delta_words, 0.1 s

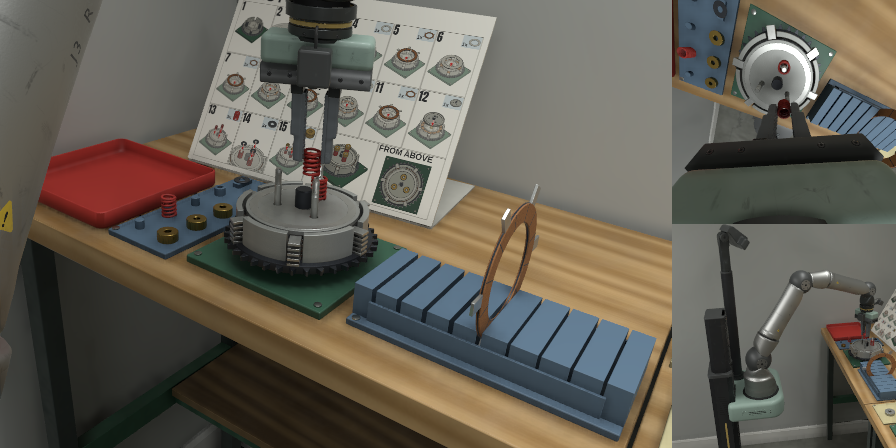R -8 232 674, 0 100 0, 100 0 -9, 19. Camera 372, 3 43 90, 100 -7 0

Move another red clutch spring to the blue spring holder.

R left 39 up 12 away 12 cw 4 close 19
